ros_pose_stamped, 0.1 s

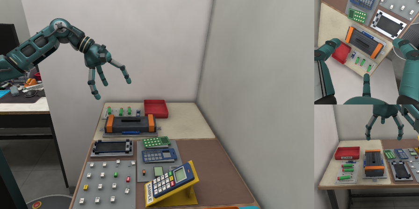R 411 116 223, 35 -3 -94, -93 6 -35, 130, tips 0 -74 152, 64 37 153, -64 37 153. Base. Camera 508 -553 496, 12 88 -46, 99 -10 5
pose: {position: {x: 0.4110, y: 0.1162, z: 0.2229}, orientation: {x: -0.671, y: 0.720, z: -0.132, w: 0.122}}
gripper: {position: 0.1303}
thumb: {thumb_x: 0.0000, thumb_y: -0.0735, thumb_z: 0.1523}
index: {index_x: 0.0636, index_y: 0.0367, index_z: 0.1527}
middle: {middle_x: -0.0636, middle_y: 0.0367, middle_z: 0.1527}
base: {forward: 0.0000, left: 0.0000, turn_left: 0.000}

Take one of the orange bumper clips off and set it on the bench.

pose: {position: {x: 0.4207, y: 0.1165, z: 0.2188}, orientation: {x: -0.672, y: 0.720, z: -0.129, w: 0.118}}
gripper: {position: 0.1304}
thumb: {thumb_x: 0.0000, thumb_y: -0.0730, thumb_z: 0.1526}
index: {index_x: 0.0637, index_y: 0.0372, index_z: 0.1526}
middle: {middle_x: -0.0637, middle_y: 0.0372, middle_z: 0.1526}
base: {forward: 0.0426, left: 0.0003, turn_left: 0.016}
